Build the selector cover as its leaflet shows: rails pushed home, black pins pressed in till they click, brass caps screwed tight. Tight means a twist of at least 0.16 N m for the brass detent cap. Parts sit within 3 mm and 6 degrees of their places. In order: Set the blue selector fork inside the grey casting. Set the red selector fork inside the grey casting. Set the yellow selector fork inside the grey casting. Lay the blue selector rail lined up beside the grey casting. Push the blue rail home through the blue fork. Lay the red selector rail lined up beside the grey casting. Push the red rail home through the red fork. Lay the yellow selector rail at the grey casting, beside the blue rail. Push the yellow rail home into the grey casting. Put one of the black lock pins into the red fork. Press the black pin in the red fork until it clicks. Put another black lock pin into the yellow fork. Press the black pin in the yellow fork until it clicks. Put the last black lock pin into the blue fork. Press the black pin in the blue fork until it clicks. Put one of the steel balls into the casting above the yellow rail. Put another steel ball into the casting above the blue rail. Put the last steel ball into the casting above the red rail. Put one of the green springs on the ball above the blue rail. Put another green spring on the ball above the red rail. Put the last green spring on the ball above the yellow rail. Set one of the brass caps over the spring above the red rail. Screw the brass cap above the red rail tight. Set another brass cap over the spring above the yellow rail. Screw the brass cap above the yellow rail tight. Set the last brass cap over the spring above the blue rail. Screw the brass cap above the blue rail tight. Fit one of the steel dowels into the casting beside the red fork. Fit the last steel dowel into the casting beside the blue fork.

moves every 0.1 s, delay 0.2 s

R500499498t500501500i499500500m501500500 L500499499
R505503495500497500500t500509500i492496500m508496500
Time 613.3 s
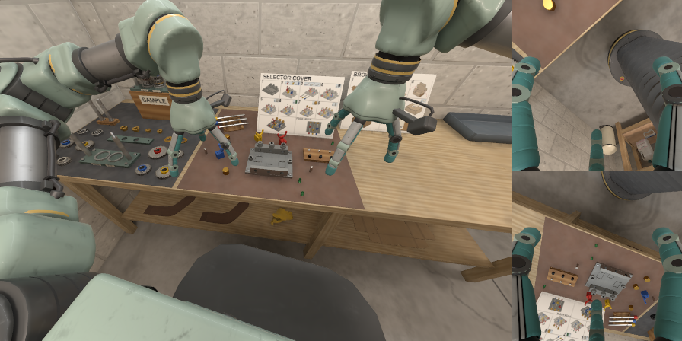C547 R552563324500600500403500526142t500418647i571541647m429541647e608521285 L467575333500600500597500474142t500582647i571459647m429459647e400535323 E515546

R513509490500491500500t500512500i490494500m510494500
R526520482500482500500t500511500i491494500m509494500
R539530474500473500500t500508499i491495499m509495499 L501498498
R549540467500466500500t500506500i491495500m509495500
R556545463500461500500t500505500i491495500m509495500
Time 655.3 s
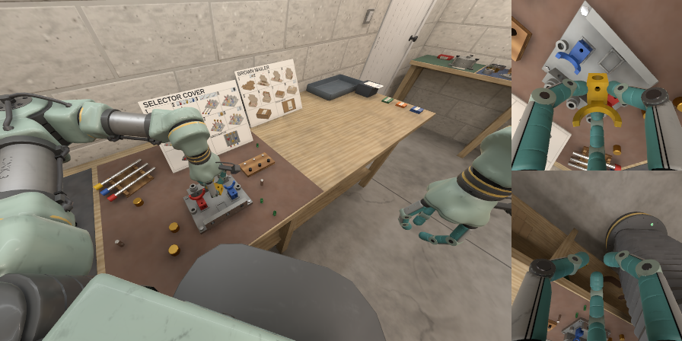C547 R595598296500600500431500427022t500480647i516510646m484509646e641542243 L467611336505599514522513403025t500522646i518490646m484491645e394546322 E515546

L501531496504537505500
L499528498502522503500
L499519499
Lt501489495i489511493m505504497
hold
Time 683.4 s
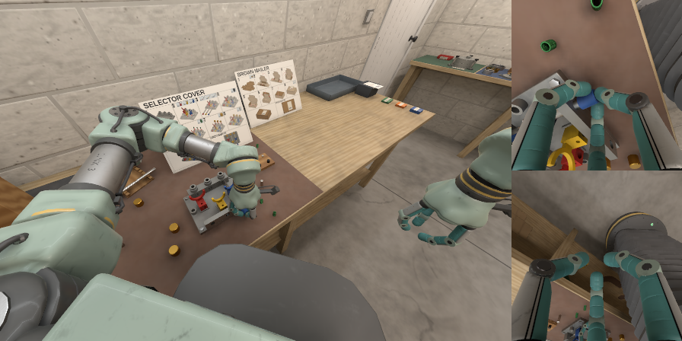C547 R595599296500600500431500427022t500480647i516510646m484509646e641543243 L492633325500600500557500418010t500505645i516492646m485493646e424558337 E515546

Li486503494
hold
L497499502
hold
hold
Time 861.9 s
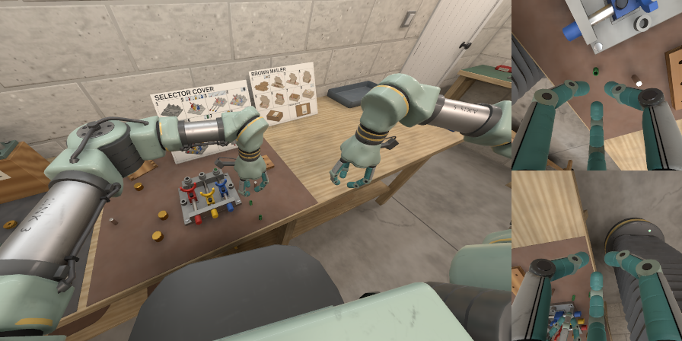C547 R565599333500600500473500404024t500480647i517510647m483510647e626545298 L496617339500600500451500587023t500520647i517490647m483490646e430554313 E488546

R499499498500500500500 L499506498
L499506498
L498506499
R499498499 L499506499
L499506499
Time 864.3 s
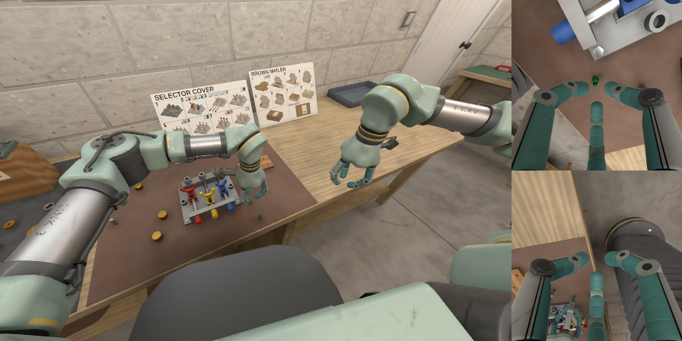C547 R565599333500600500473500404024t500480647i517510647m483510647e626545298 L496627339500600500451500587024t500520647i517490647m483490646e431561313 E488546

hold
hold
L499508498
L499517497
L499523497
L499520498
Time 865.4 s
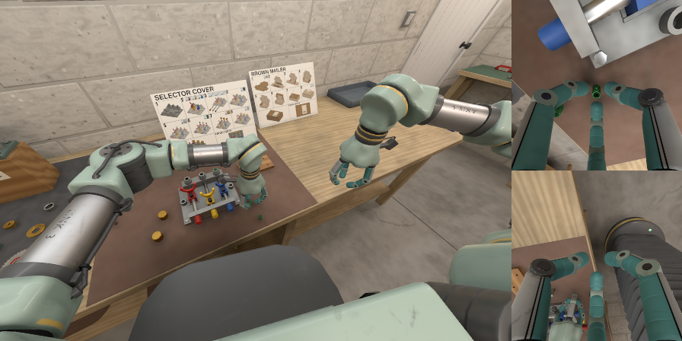C547 R565599333500600500473500404024t500480647i517510647m483510647e626545298 L496635338500600500451500587024t500520647i517490647m483490646e431566312 E488546

Lt500495500i495503500m504502500
Lt500495500i495503500m504502500
Lt500495500i495503500m504502500
Lt500495500i495503500m504502500
Lt500499500i499501500m502501500
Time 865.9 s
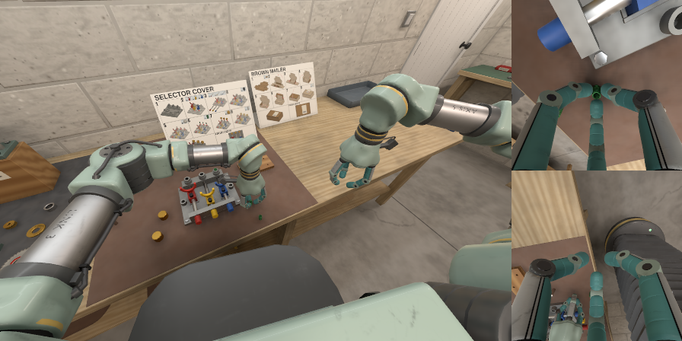C547 R565599333500600500473500404024t500480647i517510647m483510647e626545298 L496635338500600500451500587014t500515647i513493647m486492646e431566312 E488546

Lt500497498i495503497m504503498
Lt500493496i491505494m508505495
hold
hold
hold
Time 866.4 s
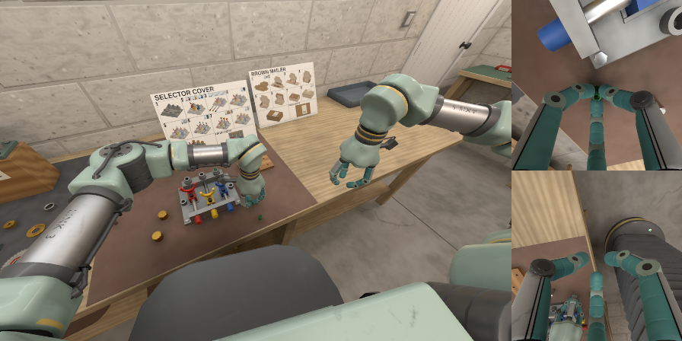C547 R565599333500600500473500404024t500480647i517510647m483510647e626545298 L496635338500600500451500587008t500512647i510494647m488493647e431566312 E488546

L499487499
L499473499
L497452500500501500500
L492440501500502500500
L473442506
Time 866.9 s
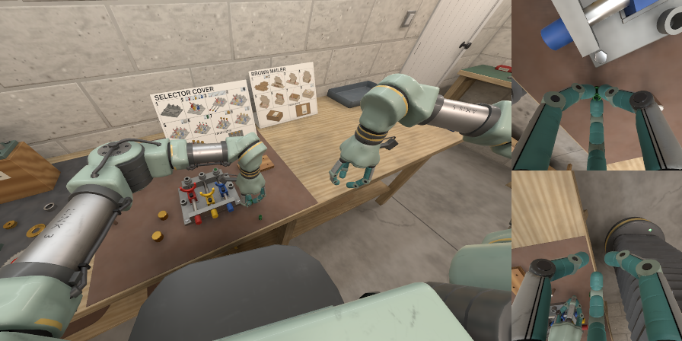C547 R565599333500600500473500404024t500480647i517510647m483510647e626545298 L496633338500600500451500587007t500511647i509495646m489494646e431564312 E488546

L453455512500502500500
L434472518500502500500
L424484521500502500500
L420491522500502500500
L420494523500502500500
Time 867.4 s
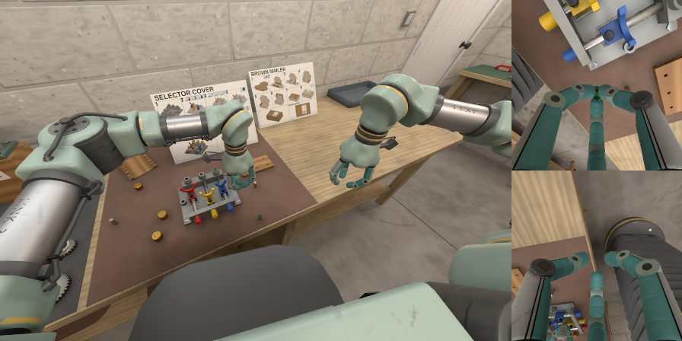C547 R565599333500600500473500404024t500480647i517510647m483510647e625545298 L484613342500600500454500589007t500511647i509495646m489494646e420550310 E488546

L420495522500502500500
L421496522500502501500
L426499520500502501500
L436504517500502500500
L456513511500502500500
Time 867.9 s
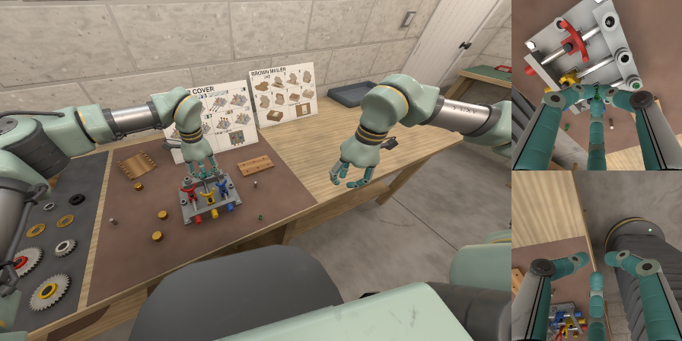C547 R565599333500600500473500404024t500480647i517510647m483510647e626545298 L456611351500600500456500590007t500511647i509495646m489494646e402547302 E488546

L476519505
L492517501
hold
hold
hold
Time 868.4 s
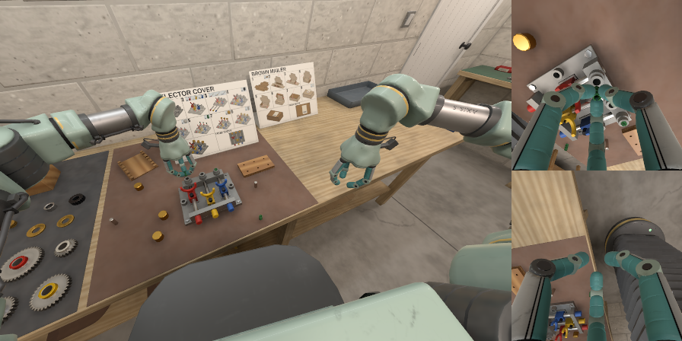C547 R565599333500600500473500404024t500480647i517510647m483510647e626545298 L435616357500600499458501591007t500511647i509495646m489494646e396549299 E488546

hold
L499501498
L498503498
L498505498
L498506498
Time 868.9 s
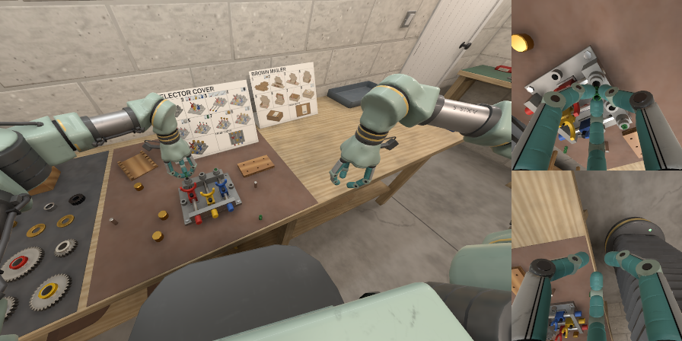C547 R565599333500600500473500404024t500480647i517510647m483510647e626545298 L435617357500600500458500591007t500511647i509495646m489494646e396550299 E488546

L499506498
L499505499
L500504499
L500504499
L500503498
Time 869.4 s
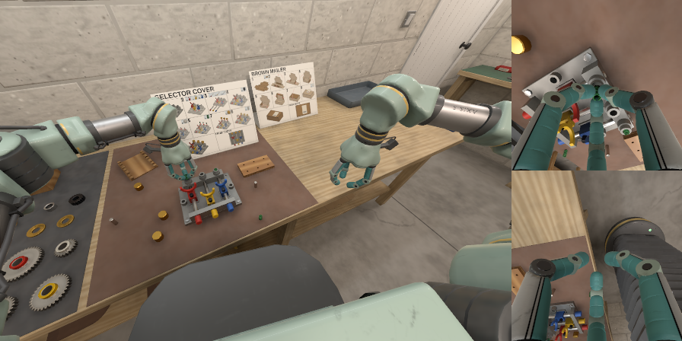C547 R565599333500600500473500404024t500480647i517510647m483510647e626545298 L435620357500600500458500591007t500511647i509495646m489494646e395551299 E488546

L499502498
L499501498
hold
hold
hold
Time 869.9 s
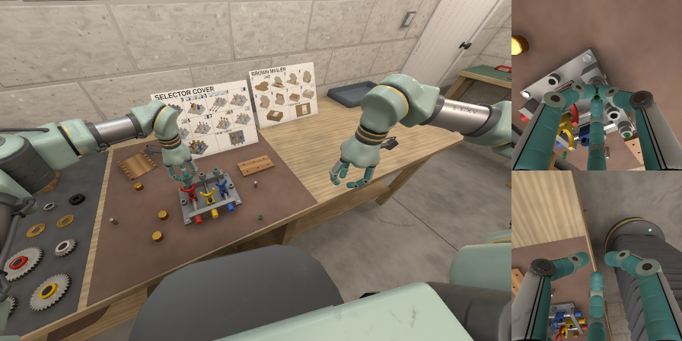C547 R565599333500600500473500404024t500480647i517510647m483510647e626545298 L435621357500600500458500591007t500511647i509495646m489494646e395552299 E488546

Lt500495497i495503497m505504497
Lt500498499i498501499m502501499
Lt500501500i501500500m499500500
Lt500502500i502499500m498499500
Lt500503500i503498500m497498500
Lt500504500i503498500m497498500
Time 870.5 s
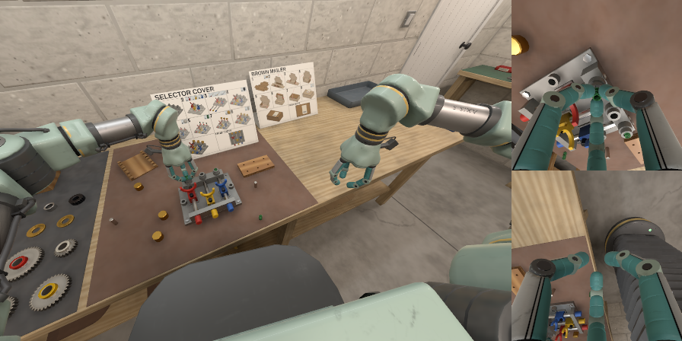C547 R565599333500600500473500404024t500480647i517510647m483510647e626545298 L435621357500600500458500591008t500512647i510494647m488493646e395552299 E488546

Li503498500
Lm499500500
L500497499t500504500i504498500m498499500
L500486499
L503475498
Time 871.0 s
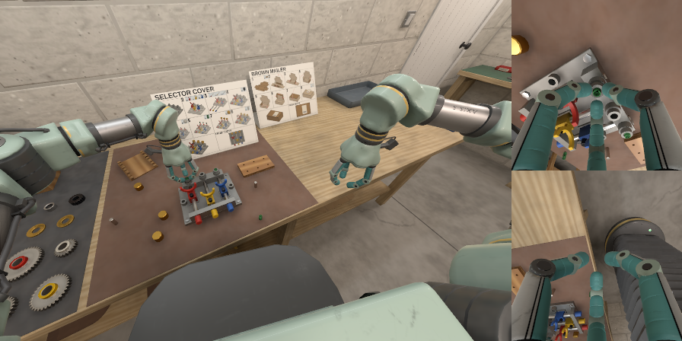C547 R565599333500600500473500404024t500480647i517510647m483510647e626545298 L435621356500600500458500591017t500517647i514492647m485491647e395552299 E488546

L517470491i501499500m499499500
L535473482
L555485472
L568495467
L574503463e530511518
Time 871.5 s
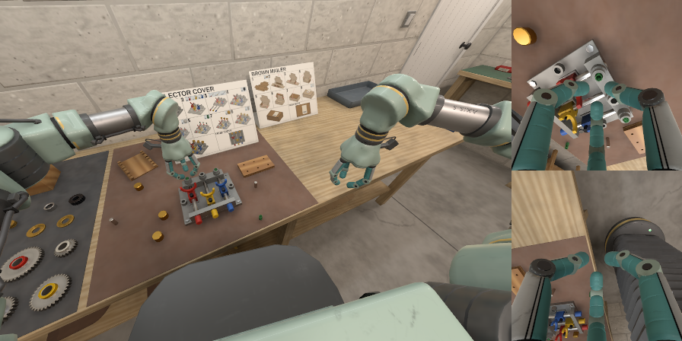C547 R565599333500600500473500404024t500480647i517510647m483510647e626545298 L438615355500600500458500591023t500520647i517490647m483490647e396548299 E488546

L577505462
L577506462
L577506462
L577506462
L576507462
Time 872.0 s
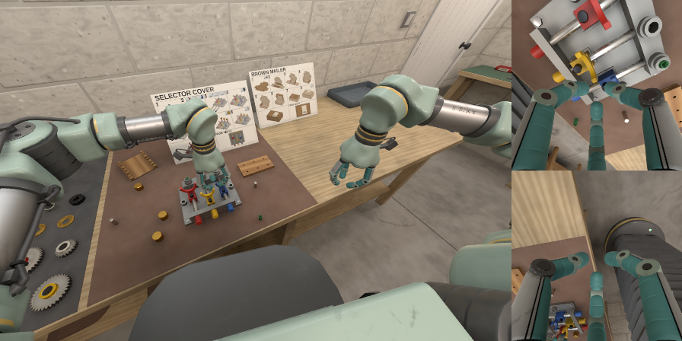C547 R565599333500600500473500404024t500480647i517510647m483510647e626546298 L468614341499600500458500591024t500520647i517490647m483490647e408550305 E488546

L571515465
L562523468
L542529478
L523530487
L508522494
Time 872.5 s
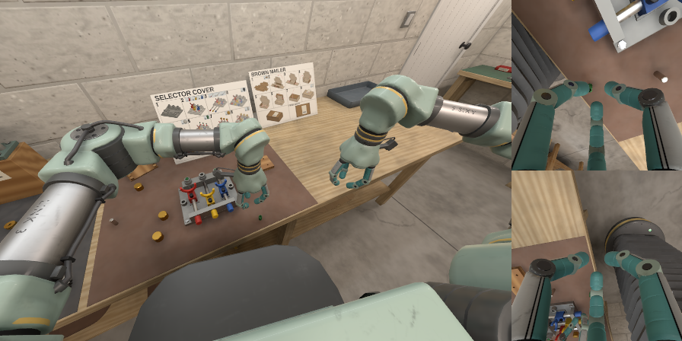C547 R565599333500600500473500404024t500480647i517510647m483510647e626545298 L498619327499600500458500591024t500520647i517490647m483490647e429556313 E488546

hold
hold
hold
hold
L499508498
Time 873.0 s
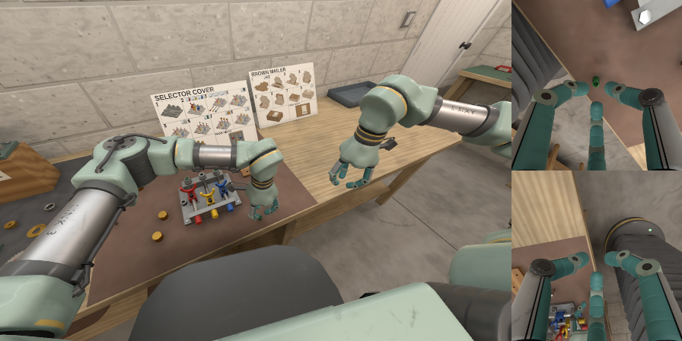C547 R565599333500600500473500404024t500480647i517510647m483510647e626545298 L504628324500600500458500591024t500520647i517490647m483490647e435562313 E488546

L499517498
L499523498
L499521498
L499513499
L499506499
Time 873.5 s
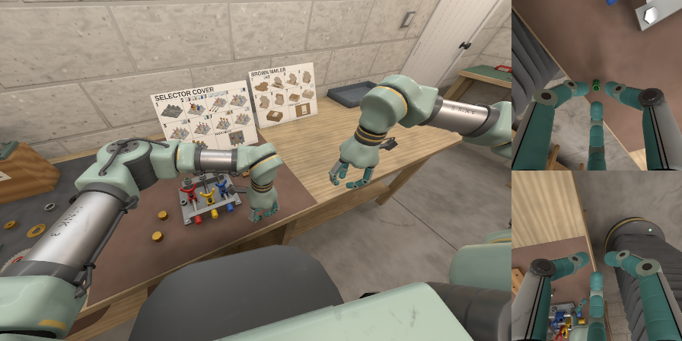C547 R565599333500600500473500404024t500480647i517510647m483510647e626545298 L504632323500600500458500591024t500520647i517490647m483490647e435565313 E488546

hold
Lt500495500i496502500m503502500
Lm504502500
Lt500495500i496503500m504502500
Lt500495500i496503500m504503500
